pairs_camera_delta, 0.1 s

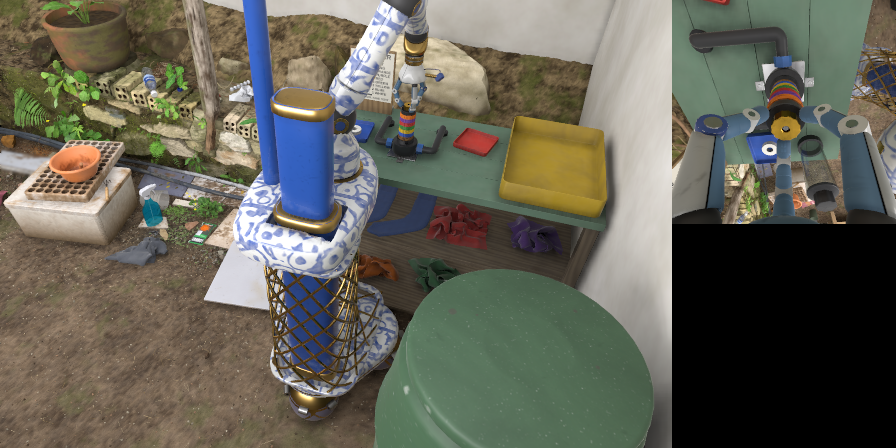R 251 -405 1737, 1 75 66, -81 39 -43, 41, tips 0 -28 146, 24 15 146, -26 14 147. Base. Camera 1041, 0 -75 -66

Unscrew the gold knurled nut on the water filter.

position x=-1 y=+0 z=-1 rotation rx=+0.5 ry=+20.8 rz=+18.7 grip=+1 thumb thumb_x=+0 thumb_y=-1 thumb_z=+0 index index_x=+1 index_y=+1 index_z=+0 middle middle_x=+0 middle_y=+0 middle_z=+0 | base forward=+0 left=+0 turn_left=+0.0
